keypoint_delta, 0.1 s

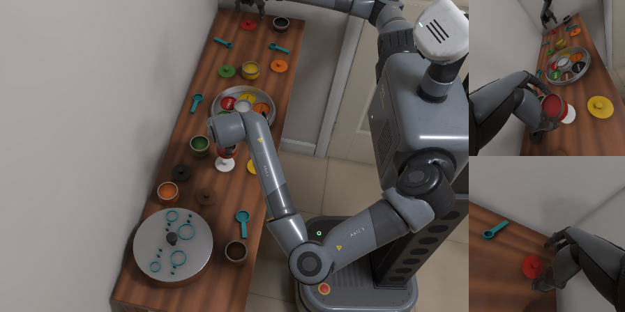R 61 1144 1403, -1 100 1, -86 -1 52, 50, tips 17 1 124, 28 91 125, 6 44 75, -13 40 67. L -24 1087 775, 0 100 -2, 23 -2 -97, 34, tips 17 -12 124, 27 -79 125, 6 -45 63, -14 -42 57. Base. Camera 1209, 0 83 56, 100 0 0

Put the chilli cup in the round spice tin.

R500500500496501503504501498t500500500i500500500m500500500r500500500 L501500552496501516503500487t502484498i499516498m500500500r500500500
